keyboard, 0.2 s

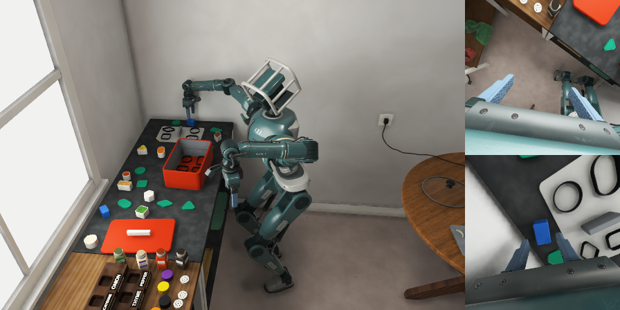R -311 1263 2256, 1 100 -1, -40 0 -92, 53. L -27 983 1115, 0 100 0, -22 0 98, 110. Base. Camera 1351, -1 58 81, 100 2 0

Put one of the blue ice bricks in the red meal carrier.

R> a1 f8 w3 e2
